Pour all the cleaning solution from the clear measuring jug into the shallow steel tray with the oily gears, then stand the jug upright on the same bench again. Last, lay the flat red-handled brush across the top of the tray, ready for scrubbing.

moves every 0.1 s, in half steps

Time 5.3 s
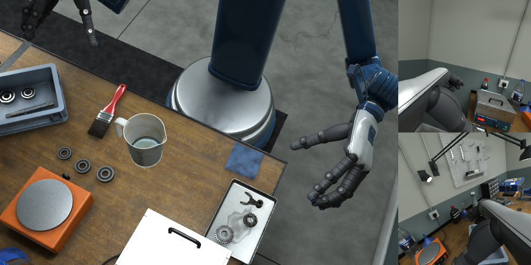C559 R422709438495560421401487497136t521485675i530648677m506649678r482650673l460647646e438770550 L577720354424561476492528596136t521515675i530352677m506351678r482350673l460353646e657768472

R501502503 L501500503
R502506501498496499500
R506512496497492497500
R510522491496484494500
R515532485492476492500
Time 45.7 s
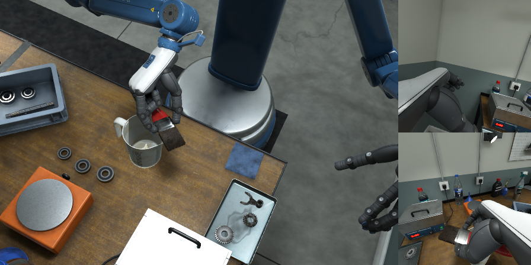C559 R495738392532580448415500448028t522533677i522600678m509564589r486561579l469559572e416723506 L604720341424561476492528596136t521515675i530352677m506351678r482350673l460353646e669760471

R598506426498466499500e546494448
R596514427498468499500e550496447
R593522428497470497500e553498451
R590534429497472497500e556502454
R588540430496474498500e562504456
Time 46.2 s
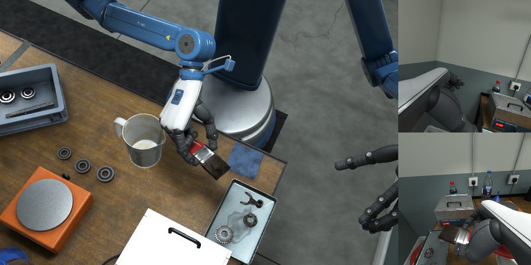C559 R522742373546580460433501425028t524533677i522600678m509564589r486561579l469559572e430721492 L605720341424561476492528596136t521515675i530352677m506351678r482350673l460353646e669760471

R582550433496478498500e565508458
R580558434496480498500e568512461
R574568438496484498500e571516465
R569574440496488498500e576516469
R564580445496490498500e579518472
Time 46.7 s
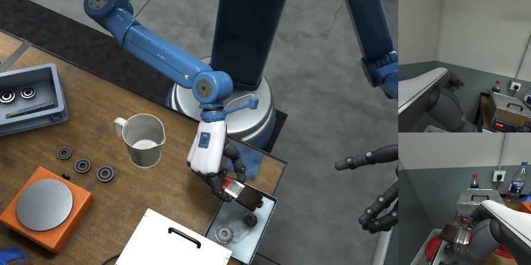C559 R543758355552579469448501414028t524533677i522600678m509564589r486561579l469559572e448723482 L604720341424561476492528596136t521515675i530352677m506351678r482350673l460353646e669760471

R562580446496490498500e581516473
R555578451498492499500e574498468
R548566457498494499500e562470461
R534548466496496500500t500516497e547462465
R519532480e537478479
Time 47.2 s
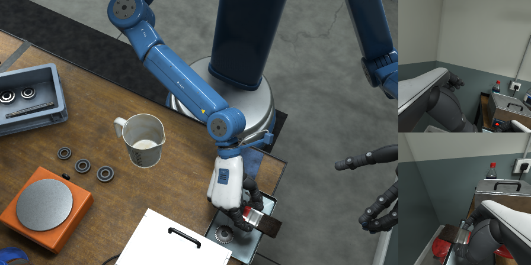C559 R558774343556579474456501410028t524533677i522600678m509564589r486561579l469559572e465720473 L605720341424561476492528596136t521515675i530352677m506351678r482350673l460353646e669760471

R508516492
R500506500500502500500
hold
R498500504
hold
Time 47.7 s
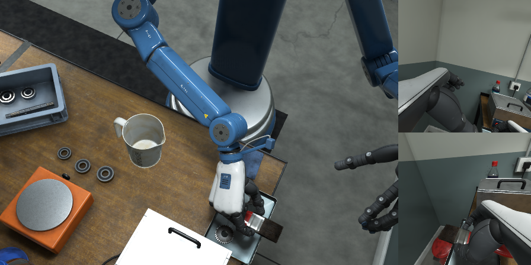C559 R559777341555579473456500410028t523533677i522600678m509564589r486561579l469559572e467719472 L604720341424561476492528596136t521515675i530352677m506351678r482350673l460353646e669760471

hold
R498512504
R498522504
R499528502
R499524502
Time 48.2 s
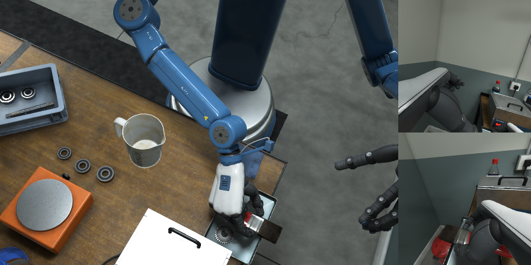C559 R560781341555579473456500410028t523533677i522600678m509564589r486561579l469559572e468721473 L604720341424561476492528596136t521515675i530352677m506351678r482350673l460353646e669760471

R498520504
R498514504
R498508504
hold
hold
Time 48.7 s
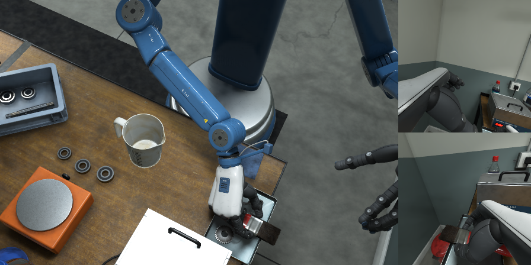C559 R560784341555579473456500410027t523534677i522600678m509564589r486561579l469559572e469723473 L604720341424561476492528596136t521515675i530352677m506351678r482350673l460353646e669760471

Rt500508499i500492499
R499504502t499500500i500499500
Rt500499500i501500500
Rt500499500i501500500
Ri500501500
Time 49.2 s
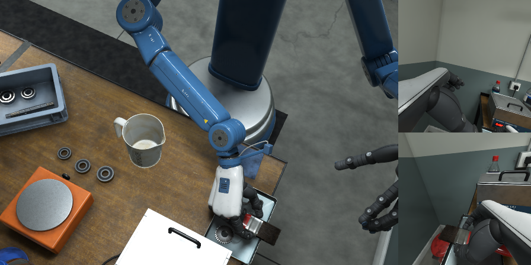C559 R559785341555579473456500410030t524531677i522602678m509564589r486561579l469559572e469723473 L604720341424561476492528596136t521515675i530352677m506351678r482350673l460353646e669760471

Rt500499500
R498496504t500495500i500505500m500500501r500500501l500500501
R498492504t499490499i500508499m500499507r500499502l500499502
R498480504t498490500i500510500m500499508r500497508l501497508
R498466504t499490500i500510500m500500508r500498506l501498505e493478491
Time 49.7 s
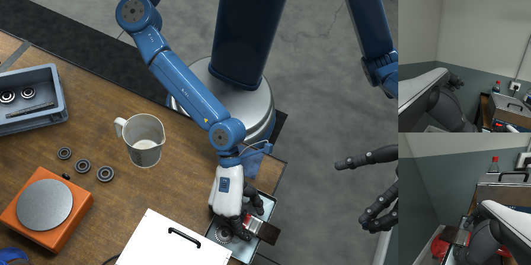C559 R559783341555579473456500410043t523522677i522610678m509563595r486559583l469557575e469722473 L604720341424561476492528596136t521515675i530352677m506351678r482350673l460353646e669760471

R497448507500498500500t499493500i500507500m500499508r500496506l502497505e480468490
R493434512500494500500m500499507r500498505l501498504e469462491
R481426525500490500500m500499505
R467424536500484500500r500500503l501500502
R456426549501478498500r500501502l501501502
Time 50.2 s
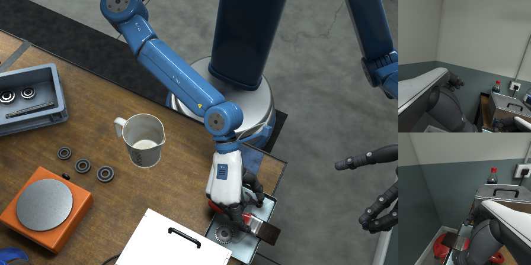C559 R556767346556579475461499408053t522516677i522617678m509562605r486556591l470554582e457715473 L605720341424561476492528596136t521515675i530352677m506351678r482350673l460353646e669760471

R451428555501476498500r500501502e409450520
R451436555503476499500r500501502l500501502
R460444548503478499500
R471460538503482499500
R480474526501488498500
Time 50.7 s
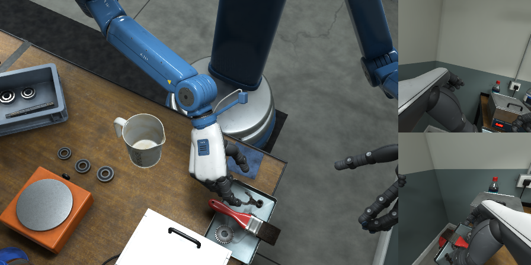C559 R545751358560579486478499403053t522515677i522617678m509562605r486557594l470556585e437705479 L604720341424561476492528596136t521515675i530352677m506351678r482350673l460353646e669760471

R489486515
hold
R498500504502498501500
hold
hold
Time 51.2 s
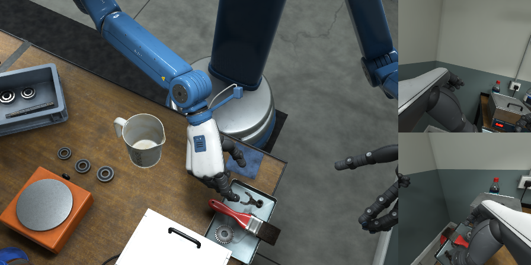C559 R543750360560579488480500402053t522515677i522617678m509562605r486557594l470556585e435703480 L604720341424561476492528596136t521515675i530352677m506351678r482350673l460353646e669760471

hold
hold
hold
hold
hold
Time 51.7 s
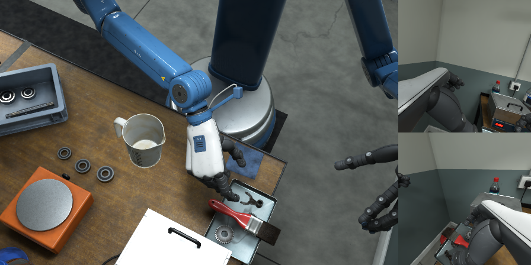C559 R543750360560579488481500402053t522515677i522617678m509562605r486557594l470556585e435703480 L604720341424561476492528596136t521515675i530352677m506351678r482350673l460353646e669760471

hold
hold
hold
hold
hold
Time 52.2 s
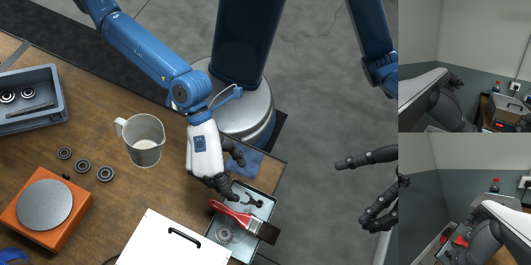C559 R543750360560579488481500402053t522515677i522617678m509562605r486557594l470556585e435703480 L604720341424561476492528596136t521515675i530352677m506351678r482350673l460353646e669760471

hold
hold
hold
hold
hold
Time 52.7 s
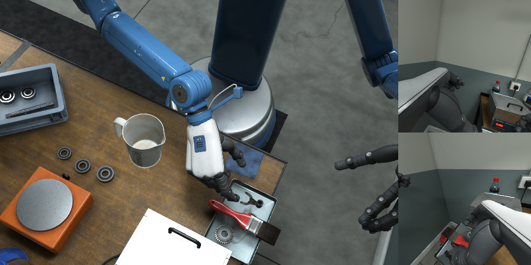C559 R543750360560579488481500402053t522515677i522617678m509562605r486557594l470556585e435703480 L604720341424561476492528596136t521515675i530352677m506351678r482350673l460353646e669760471

done
